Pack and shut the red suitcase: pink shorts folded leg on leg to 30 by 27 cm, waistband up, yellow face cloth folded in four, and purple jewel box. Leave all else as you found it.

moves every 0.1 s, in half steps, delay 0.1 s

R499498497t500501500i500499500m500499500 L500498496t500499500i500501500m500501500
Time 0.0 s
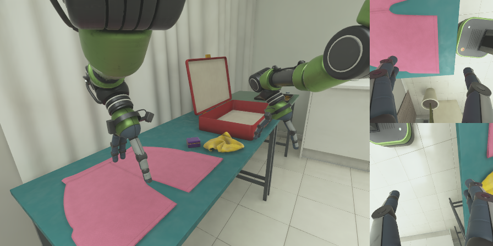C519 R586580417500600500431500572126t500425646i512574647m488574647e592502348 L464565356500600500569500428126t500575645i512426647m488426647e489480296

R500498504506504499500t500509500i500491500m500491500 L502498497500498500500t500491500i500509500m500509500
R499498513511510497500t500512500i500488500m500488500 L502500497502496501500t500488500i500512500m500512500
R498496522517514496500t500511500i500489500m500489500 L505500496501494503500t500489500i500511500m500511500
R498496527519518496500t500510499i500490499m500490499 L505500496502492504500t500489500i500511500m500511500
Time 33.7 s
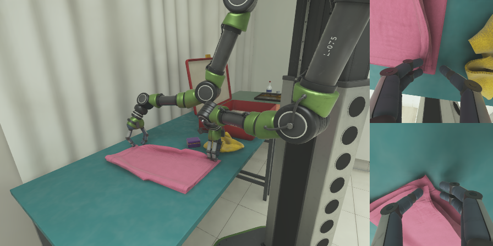C519 R433610489500600500586500550032t500475645i512524646m488524647e527538466 L533610447500600499551501586032t500525646i512476646m488476647e575542364

L501498498
hold
hold
hold
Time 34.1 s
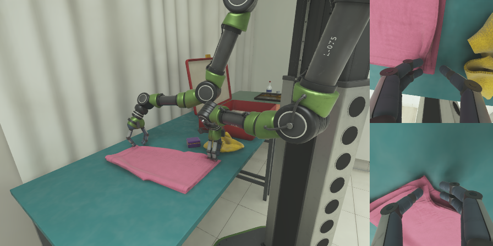C519 R433610489500600500586500550032t500475645i512524646m488524647e528538466 L533610447500600499551501586032t500525646i512476646m488476647e575542364

R504498505t500496500i500504500m500504500 L509498508t500504500i500496500m500496500
R510498511t500487500i500513500m500513500 L516498517502500501500t500512500i500488500m500488500
R513498517t500484500i500516500m500516500 L518496521t500517500i500484500m500484500
R516498519t500487500i500513500m500513500 L516494519503500499500m500487500
R516496517 L510482511
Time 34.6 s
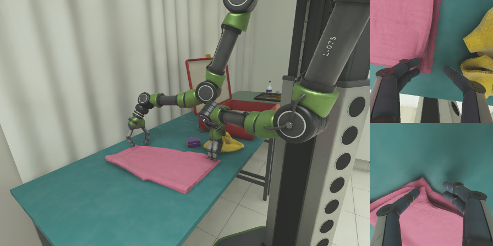C519 R434610490500600500587500550052t500465646i512534647m488534647e528538466 L534610449500600499551501586051t500535646i512467646m488467647e575542364

R515494514 L503466502503496499500
R513486510 L499450494500494500500
R509476508500502500500 L496440488500492500500
R508462505 L492444486500490500500
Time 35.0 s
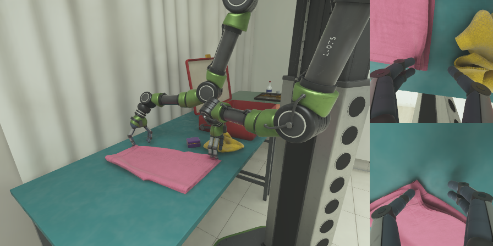C519 R436609493500600500586500550065t500458646i512540646m488541647e529539467 L535606450500600501550499587066t500542646i512460646m488460647e576542364

R507454504 L486454484500486500500
R508450503500502500500 L477466481500484500500
R511452502500504500500 L467472477500482500500
R516456501 L455474470500480500500
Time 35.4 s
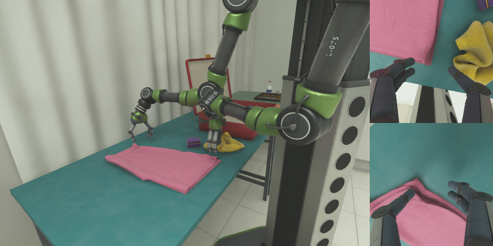C519 R437603494500600500587500549065t500458646i512541646m488541647e531539467 L533598448500600501544499590066t500542646i512460646m488460647e577542362

R521462497500506500500 L444474465499478502500
R530464490500506500500 L433478460499478502500
R538468484500508500500 L422480459499478502500
R547468477 L416482457500478500500
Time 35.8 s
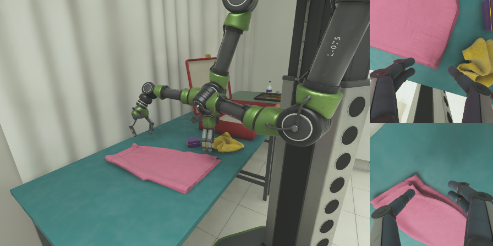C519 R440596494500600500588500547065t500458646i512541646m488541647e534540465 L524594443500600500533500594066t500542646i512460646m488460647e576542361

R553472472500506500500 L412484457500478500500
R554476470500506500500 L412486457500476500500
R555482468500508500500 L412490457499476502500
R552488469500508500500 L416492462499476502500
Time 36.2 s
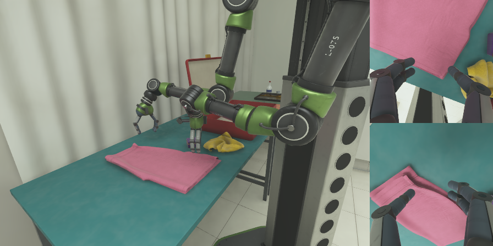C519 R447592490500600500590500543065t500458646i512541646m488541647e542542461 L509591436500600501520499598066t500542646i512459646m488460647e571542362

R551494471499508497500 L418496465499476502500
R548498471499506497500 L421496472499476502500
R547498473500506500500 L423500473500474500500
R546498472500506500500 L423498476500474500500
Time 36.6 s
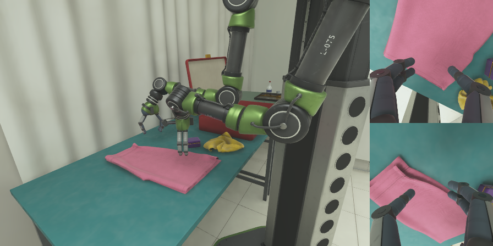C519 R456590485500600500592500539065t500458646i512541646m488541647e550544457 L495591430500600500507500600066t500542646i512459646m488460647e565540363

R546498472500506500500 L422498477500474500500
R544498471500506500500 L423498480501476503500
R543498473500506500500 L424498481501476503500
R543498473500506500500 L427500485499478502500
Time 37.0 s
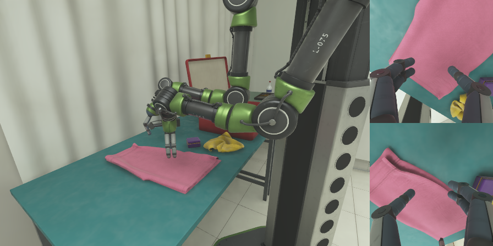C519 R463590481500600500593500536065t500458646i512541646m488541647e558544454 L482590426501600500492500600066t500542646i512459646m488460647e558538365

R543498473500506500500 L429498486499478502500
R540500473500506500500 L431498490500478500500
R537498474500506500500 L434498489500480500500
R536498476500506500500 L437498491502480501500
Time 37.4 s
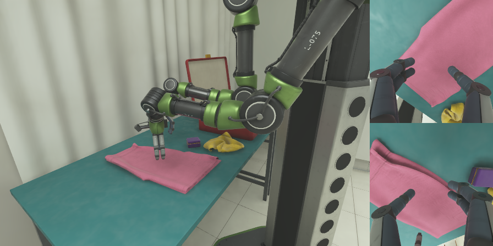C519 R469590477500600500594500533065t500458646i512541646m488541647e566543451 L470591424500600500479500598066t500542646i512459646m488460647e550534367

R536498476 L439498492501482503500
R533498478500504500500 L445498494499482502500
R530498479500504500500 L449498494499484502500
R528498482500504500500 L454496498500486500500
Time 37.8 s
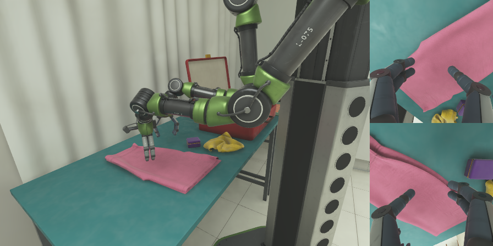C519 R475590473500600500595500530065t500458646i512541646m488541647e573542449 L459591423500600500469500595066t500542646i512459646m488460647e543530369

R525500483500504500500 L459498498502488501500
R521498485 L464498497502490501500
R518500486 L472498496499492502500
L483498497499494502500
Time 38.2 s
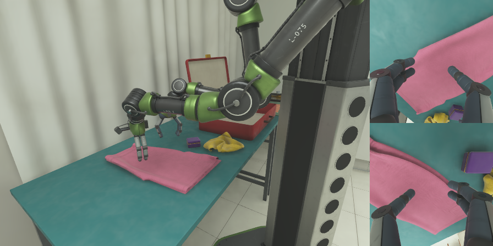C519 R479590470500600500596500528065t500458646i512541646m488541647e577541448 L452591423500600500462500592066t500542646i512459646m488460647e537526371

R509498494
hold
hold
hold
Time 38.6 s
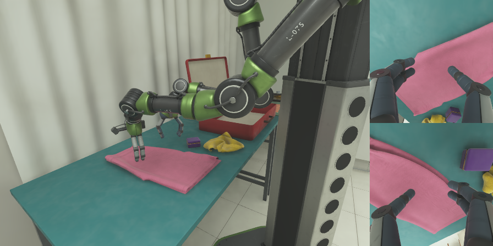C519 R480590469500600500596500528065t500458646i512541646m488541647e579541447 L449591422500600500459500591066t500542646i512459646m488460647e535525371

L501498498
R501500498
R499500497 L499498497 B500501499
R498498496 L500498496500498500500 B500501497
R496498495 L500498493 B499502496
R494498494500498500500 L499498490 B499502495
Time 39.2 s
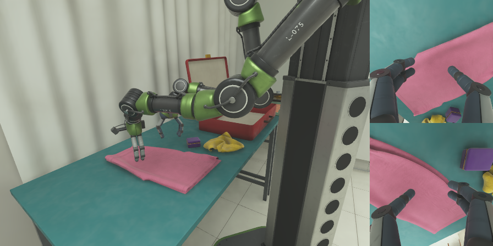C519 R480590469500600500596500528065t500458646i512541646m488541647e579541447 L449591422500600500460500591066t500542646i512459646m488460647e535525371

R494498494500496500500 L499498490500498500500 B499503494
R493498493 L497498489500496500500 B500503493
R489498491500496500500 L496498488 B500504492
R486498489500496500500 L495498485500494500500 B499504491
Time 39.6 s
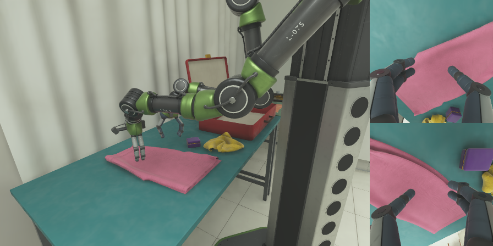C519 R480590469500600500596500527065t500458646i512541646m488541647e579541447 L450591422500600500460500592066t500542646i512459646m488460647e535525371

R484498488500494500500 L493498484 B499504489
R484498488500494500500 L494498482502494501500 B499505488
R484498488500494500500 L493498481502494501500 B499506487
R481498486500494500500 L490500478500492500500 B498506487
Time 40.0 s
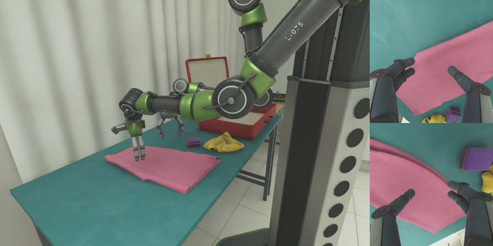C519 R480590469501600500596499527065t500458646i512541646m488541647e579542447 L449590423500600500460500592066t500542646i512459646m488460647e534525370

R479498485501492503500 L491498476500492500500 B498506486
R479498485501492503500 L491498476500492500500 B499506485
R477500484500492500500 L490498475500492500500 B499507484
R474498481500492500500 L489498472500492500500 B499508483
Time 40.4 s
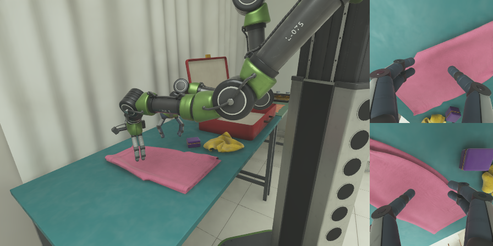C519 R481590469500600500596500527065t500458646i512541646m488541647e579542447 L450591423500600500460500592066t500542646i512459646m488460647e534526368

R472498480500492500500 L487498471500492500500 B498508482
R473498479500490500500 L488498469500492500500 B498508481
R473498479500490500500 L487498468499490502500 B498508480
R469498481500490500500 L487498468499490502500 B498509479
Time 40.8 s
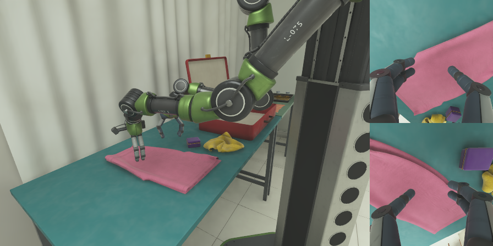C519 R481590469501600500596500527065t500458646i512541646m488541647e579543447 L450591423500600500460500592066t500542646i512459646m488460647e533526367

R469498478500490500500 L486498465500488500500 B498509479
R467498477499488502500 L484498464500488500500 B498510478
R466498474499488502500 L484498464500488500500 B498510478
R465498473500488500500 L483498463500490500500 B498510477
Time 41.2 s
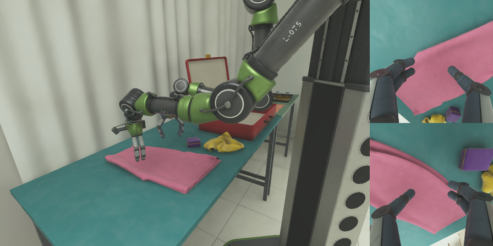C519 R481590469500600500596500527065t500458646i512541646m488541647e579544446 L450591423500600500460500592066t500542646i512459646m488460647e533526365

R464498475500488500500 L484498462500488500500 B498510477
R464498475500488500500 L484498462500488500500 B498511476
R464498475499488502500 L484498462500488500500 B498511475
R463498472499488502500 L483498459500488500500 B498511475
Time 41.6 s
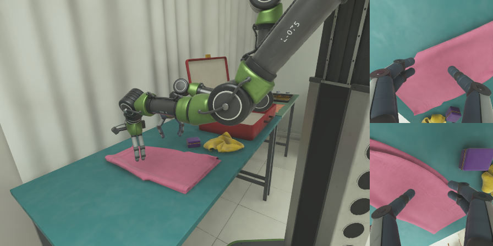C519 R481591469501600500596499527065t500458646i512541646m488541647e579544445 L450591423500600500460500592066t500542646i512459646m488460647e531527363

R460498473500488500500 L483498459500488500500 B498511475
R460498473500488500500 L483498459500486500500 B498511475
R460498473500486500500 L480498460501486503500 B497511474
R460498473500486500500 L480498460501486503500 B497511473
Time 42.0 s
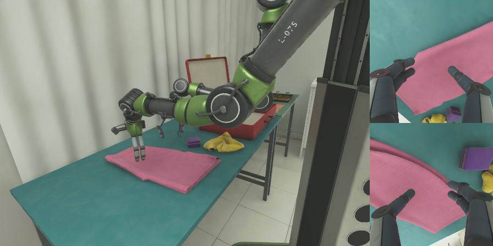C519 R481590469501600500596499527065t500458646i512541646m488541647e578544444 L450590422500600500460500592066t500542646i512459646m488460647e530528360

R459498472502486501500 L483498459500486500500 B498512473
R460496470502486501500 L483498456500486500500 B498512474
R457498471499486502500 L481500458500488500500 B498512474
R459498472499486502500 L480500457500488500500 B497511473
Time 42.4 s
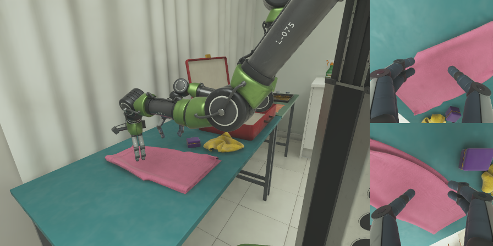C519 R481590469501600500596499527065t500458646i512541646m488541647e578543442 L450590422500600500460500591066t500542646i512459646m488460647e529529358

R460498473499488502500 L481498458500488500500 B498512473
R460498473500488500500 L481498458500486500500 B498512473
R460498470500488500500 L481498458500486500500 B498512474
R458498469500486500500 L481498458500486500500 B497511474
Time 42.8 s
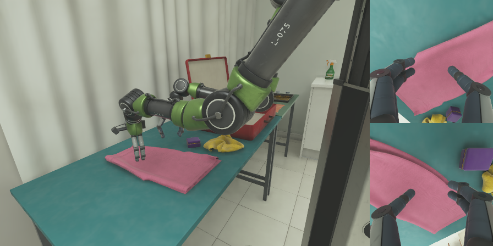C519 R481590469500600500596500527065t500458646i512541646m488541647e577543440 L450590422500600500460500592066t500542646i512459646m488460647e527530356

R460498470500486500500 L481498458500486500500 B497511474
R460498473500486500500 L483498459499486502500 B498511474
R462498474500488500500 L482498461499488502500 B498511474
R460498473499488502500 L482500461500488500500 B498511475
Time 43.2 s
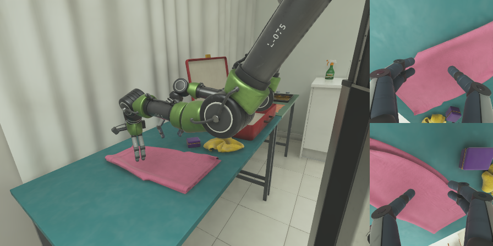C519 R481590469501600500596499527065t500458646i512541646m488541647e576541438 L450590422500600500460500592066t500542646i512459646m488460647e526531353

R460498473499488502500 L480500460500488500500 B498511475
R462498474501488503500 L483498459500488500500 B498511476
R464498475500488500500 L482498461500488500500 B498511476
R464498475500488500500 L484498462500488500500 B498510477
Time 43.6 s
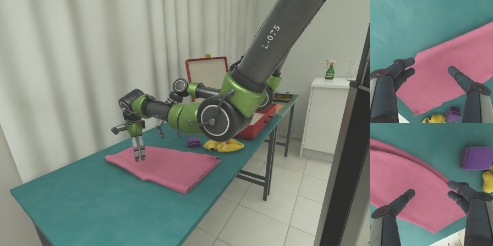C519 R480591469500600500596500527065t500458646i512541646m488541647e576540436 L450591422500600500460500592066t500542646i512459646m488460647e524532351

R465498473500488500500 L484498464500488500500 B498510477
R465498476500488500500 L484498464500488500500 B498509478
R467498477500488500500 L485498467500488500500 B498509478
R469498478500488500500 L486498465500490500500 B498509479
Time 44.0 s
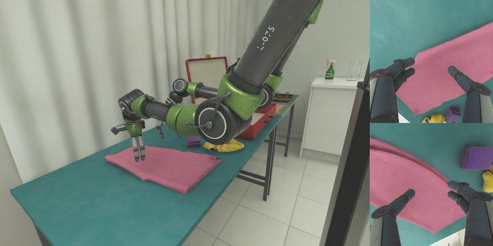C519 R480591468500600500596500528065t500458646i512541646m488541647e575539435 L450590422500600500459500591066t500542646i512459646m488460647e523533350

R470498479500490500500 L487498468500490500500 B498509480
R470498479500490500500 L487498468500490500500 B498509481
R470496479502492501500 L486498470500490500500 B498508482
R472498480502492501500 L487500471499492502500 B498508482
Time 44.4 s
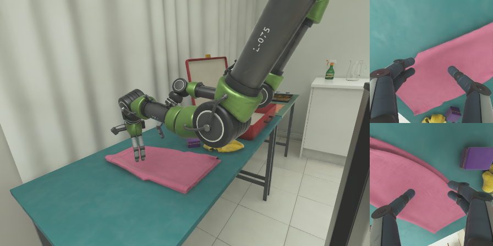C519 R480590468501600500596499528065t500458646i512541646m488541647e574537434 L450590422500600500459500591066t500542646i512459646m488460647e522534348

R474498481499492502500 L487498471499492502500 B498507483
R476498482499492502500 L490498475500492500500 B499507484
R477498484499492502500 L490498475500492500500 B499507485
R479500485500492500500 L490500478500492500500 B499506486
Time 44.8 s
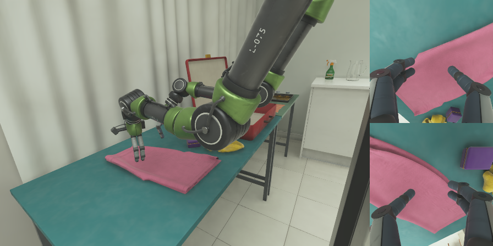C519 R480590468500600500596500528065t500458646i512541646m488541647e573536432 L450590421500600500459500591066t500542646i512459646m488460647e521535347

R479498485500492500500 L490500478500492500500 B498506487
R481498486500494500500 L491498480 B499505488
R484498488500494500500 L494498482500494500500 B499505489
R486498489 L493498484 B499504490
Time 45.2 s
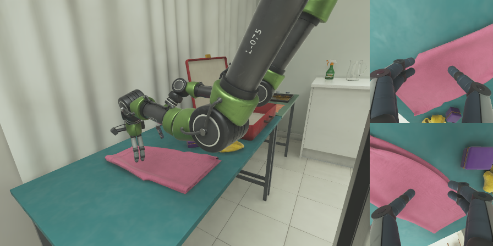C519 R480590468500600500596500528065t500458646i512541646m488541647e573535431 L449590421500600500459500591066t500542646i512459646m488460647e520535345

R486498492500496500500 L495500485500496500500 B499504491
R488498493500496500500 L497498486500496500500 B499503492
R491498492500496500500 L497498486500496500500 B500503493
R493498493 L497498489 B500503494
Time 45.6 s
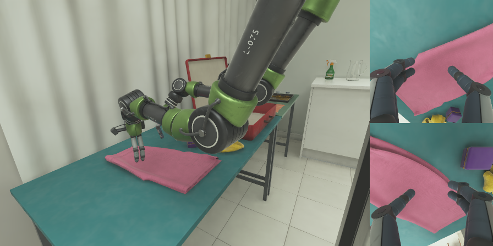C519 R480590468501600500596500528065t500458646i512541646m488541647e572534430 L449591421500600500459500591066t500542646i512459646m488460647e519536345

R494498494 L498498492 B500502496
R496498495502498501500 L497500493500498500500 B499501497
R498498496
B500501499
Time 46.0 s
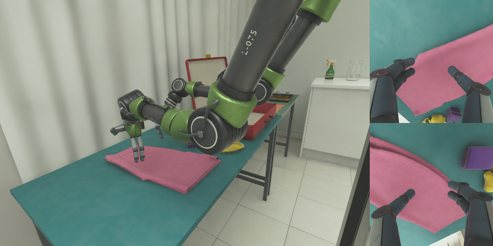C519 R480590468500600500596500528065t500458646i512541646m488541647e572533430 L449591421500600500459500591066t500542646i512459646m488460647e519536344

hold
L501498498
hold
hold
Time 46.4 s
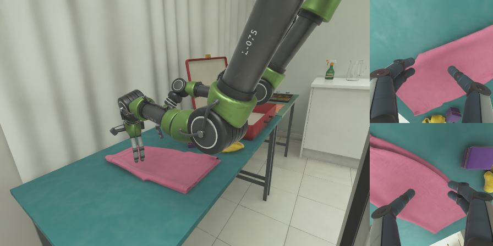C519 R479590468500600500596500528065t500458646i512541646m488541647e572533430 L449591421500600500459500591066t500542646i512459646m488460647e519536344

hold
R501498498500504500500 L503502499
R501500498500508500500 L502508501500498500500
R498502499500514500500 L502514501500496500500
R498504499500518500500 L502518504
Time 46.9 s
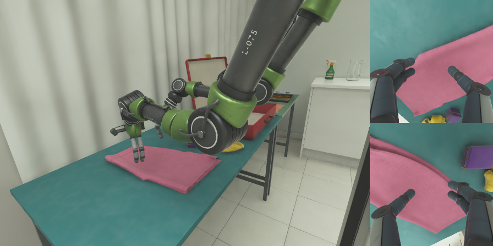C519 R479591468500600500597500525065t500458646i512541646m488541647e572533429 L449592421500600500458500591066t500542646i512460646m488460647e519536344

R498506499500522500500 L503522502500494500500
R498510499500524500500 L505526503500494500500
R498514496500528500500 L505528503500492500500
R497520498502530501500 L504532505500492500500
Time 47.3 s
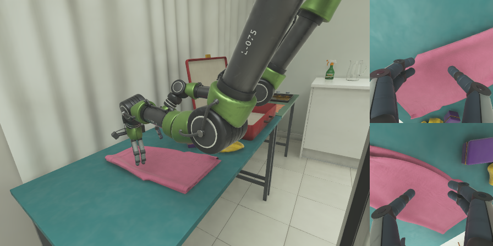C519 R479592468500600500599500514065t500458646i512541646m488541647e572533429 L449595422500600500455500590066t500542646i512459646m488460647e519536345

R499524497502532501500 L502532504502492501500
R498528499502532501500 L502534504502492501500
R500530500500530500500 L504532505502492501500
R500532500499528502500 L504534505500492500500
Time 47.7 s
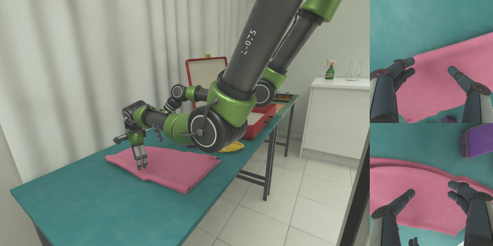C519 R478596468500600500600500496065t500458646i512541646m488541647e573534427 L450601422500600500451500587066t500542646i512459646m488460647e519536345

R501536498499526502500 L504532505
R501542498500522500500 L504530505499494502500
R501546498500518500500 L504526505499494502500
R501544498502514501500 L502522504500494500500
